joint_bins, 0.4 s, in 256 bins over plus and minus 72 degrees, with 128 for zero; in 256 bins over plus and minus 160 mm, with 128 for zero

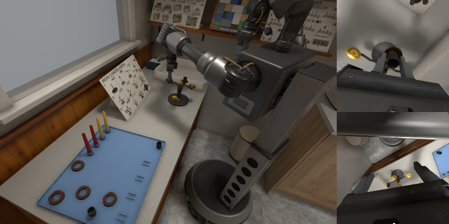R joints 153 3 -84 124 -47 52 -138, 210 15 463, 0 0 -100, -26 97 0, 110. L joints 102 10 -115 73 -71 18 21, 608 131 173, 0 0 -100, 73 -68 0, 36. Torso joints 765. Base. Camera -224 837 766, 58 -50 -64, -61 -79 8

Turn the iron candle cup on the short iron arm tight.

128 128 128 128 128 128 128 255 128 128 127 127 128 129 213 84 128 128 128 128
